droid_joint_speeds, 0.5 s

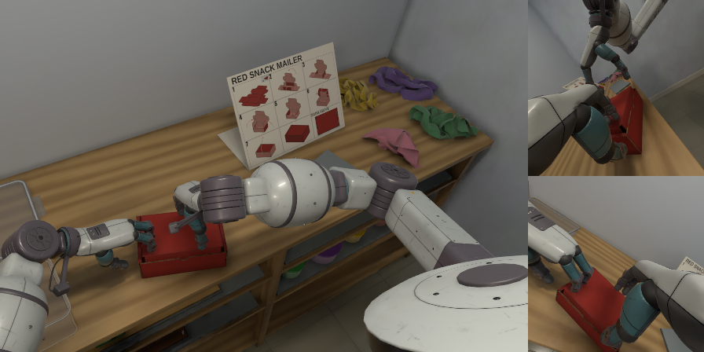R joints 91 23 -69 115 36 -105 78, 671 58 163, -1 0 -100, 100 -8 -1, 87, tips 21 4 153, 30 112 154, 5 112 154. L joints 79 56 -57 95 121 -61 -66, 698 197 103, 3 -34 -94, -8 94 -35, 52, tips 21 -22 153, 30 -94 155, 6 -95 154. Torso joints 461. Base. Camera 115 306 1034, 52 -41 -75, -53 -84 10

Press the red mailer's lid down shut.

[0.00, 0.09, 0.05, 0.08, 0.05, -0.02, -0.03, 0.27, 0.000, 0.000, 0.000, 0.000, 0.000, 0.000, 0.000, 0.000, 0.000, 0.00, 0.01, 0.00, 0.02, 0.00, 0.00, 0.01, 0.56, 0.000, 0.000, 0.000, 0.000, 0.000, 0.000, 0.000, 0.000, 0.000, 0.000, 0.000, 0.000, 0.000]
